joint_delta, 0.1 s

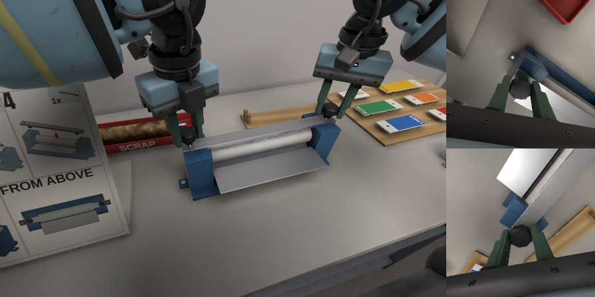R joints 129 59 -80 100 -82 106 -98, 501 -346 136, 1 0 -100, 63 77 1, 32. L joints 137 4 -90 78 -74 95 96, 500 -43 140, 1 0 -100, 37 -93 0, 32. Torso joints 366. Base. Head -16 45. Camera 206 -23 391, 68 -20 -70, -28 -96 0

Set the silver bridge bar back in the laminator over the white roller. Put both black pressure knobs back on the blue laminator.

R497499500499500500697490 L488497514499484511310490 B500500500 E500500
